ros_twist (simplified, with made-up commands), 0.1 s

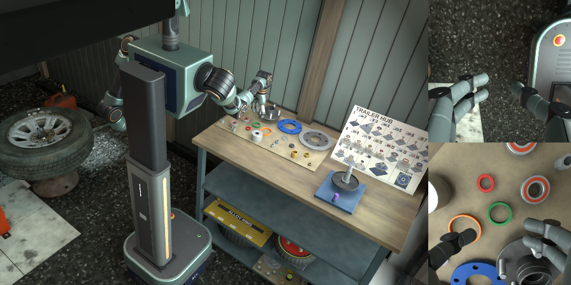R 603 -147 927, 0 0 -100, 58 81 0, 57, tips 0 -37 136, 12 37 136, -12 37 136. L 105 332 593, -2 12 -99, -8 -99 -12, 30, tips 0 24 145, 12 -23 147, -12 -23 147. Base. Camera -916 -923 2028, 64 45 -62, 61 -79 6

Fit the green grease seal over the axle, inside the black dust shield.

right_twist: {linear: {x: 0.002, y: -0.010, z: -0.099}, angular: {x: -0.03, y: -0.01, z: -0.37}}
right_gripper: {position: 0.057}
right_thumb: {thumb_x: 0.000, thumb_y: 0.000, thumb_z: 0.000}
right_index: {index_x: 0.000, index_y: 0.000, index_z: 0.000}
right_middle: {middle_x: 0.000, middle_y: 0.000, middle_z: 0.000}
left_twist: {linear: {x: 0.000, y: 0.000, z: 0.000}, angular: {x: 0.00, y: 0.00, z: 0.00}}
left_gripper: {position: 0.030}
left_thumb: {thumb_x: 0.000, thumb_y: 0.000, thumb_z: 0.000}
left_index: {index_x: 0.000, index_y: 0.000, index_z: 0.000}
left_middle: {middle_x: 0.000, middle_y: 0.000, middle_z: 0.000}
cmd_vel: {linear: {x: 0.000, y: 0.000}, angular: {z: 0.00}}
